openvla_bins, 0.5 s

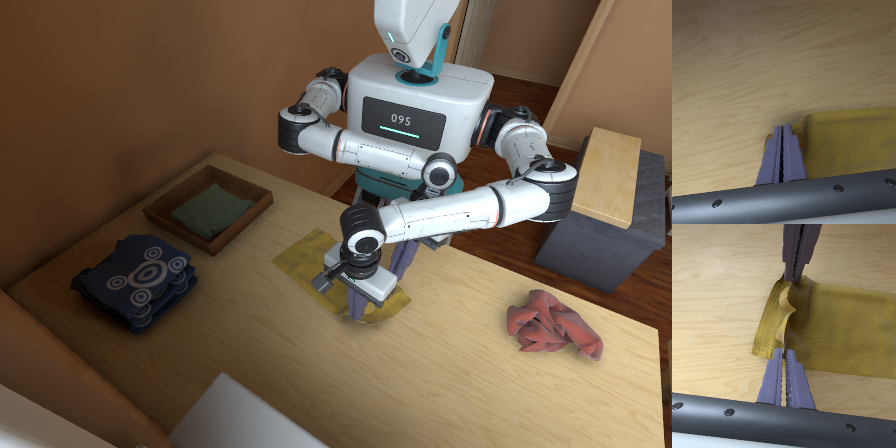R 135 114 786, -24 83 50, -71 -50 49, 6. L 43 183 715, 1 68 73, -77 -46 44, 2. Base. Camera 690, 0 -70 -71

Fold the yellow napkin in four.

125 115 122 129 124 127 10 125 116 121 125 125 131 1 128 128 128
